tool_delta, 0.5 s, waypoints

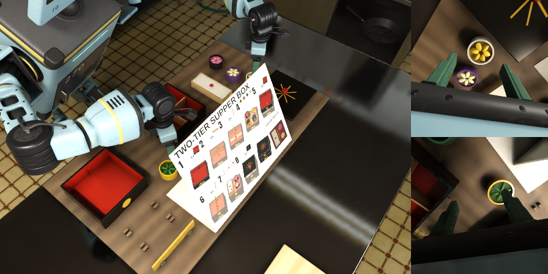R -117 891 614, 3 100 2, 35 1 -94, 74. L 181 892 967, 1 100 1, -15 1 -99, 74. Base. Camera 1000, 0 81 58, 100 0 0

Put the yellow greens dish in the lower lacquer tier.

R482542503500496468500 L500500500
